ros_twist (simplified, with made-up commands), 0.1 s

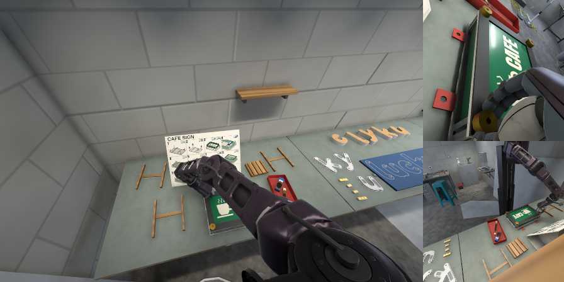R 476 -194 896, -1 0 -100, -67 -74 0, 23, tips 14 20 104, 21 57 106, 6 56 105, -8 34 48, -18 34 44. Base. Head -28 42. Camera 126 -41 1606, 66 -35 -67, -47 -89 0

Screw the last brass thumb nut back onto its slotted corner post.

twist: {linear: {x: 0.000, y: 0.000, z: 0.000}, angular: {x: 0.00, y: 0.00, z: 0.00}}
gripper: {position: 0.027}
thumb: {thumb_x: 0.000, thumb_y: 0.000, thumb_z: 0.000}
index: {index_x: 0.000, index_y: 0.000, index_z: 0.000}
middle: {middle_x: 0.000, middle_y: 0.000, middle_z: 0.000}
ring: {ring_x: 0.000, ring_y: 0.000, ring_z: 0.000}
little: {little_x: 0.000, little_y: 0.000, little_z: 0.000}
cmd_vel: {linear: {x: 0.000, y: 0.000}, angular: {z: 0.00}}
head: {pan: 0.00, tilt: 0.00}
